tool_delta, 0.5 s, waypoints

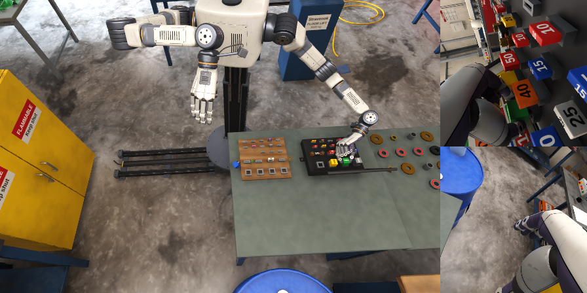R -55 638 526, 0 100 0, -21 0 -98, 96, tips 15 -12 123, 21 106 124, 4 106 125, -13 107 122, -28 104 102. L 564 1061 526, 3 55 -84, 100 -1 3, 12, tips 13 -28 124, 16 -65 126, 6 -45 62, -10 -43 56, -22 -42 51. Base. Camera 2019, -3 86 50, 100 4 0

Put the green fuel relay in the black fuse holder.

R502501500500500500500 L502500501500500500510t500508500i499492499m500501505r500500503l500502504 B500500500
